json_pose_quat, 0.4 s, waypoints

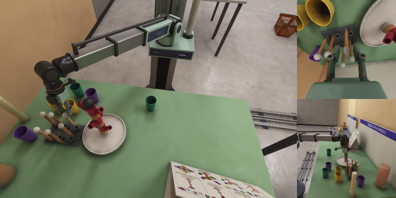R 800 -464 173, 21 -3 -98, 18 98 0, 40. Base. Camera 1118 -15 815, -57 -6 -82, -13 99 2
{"arm": {"position": [0.800, -0.464, 0.173], "rotation": [0.104, 0.091, 0.990, -0.008], "gripper": 0.040}, "base": [0.000, 0.000, 0.000]}

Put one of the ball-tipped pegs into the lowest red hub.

{"arm": {"position": [0.818, -0.467, 0.090], "rotation": [0.105, 0.087, 0.991, -0.008]}}
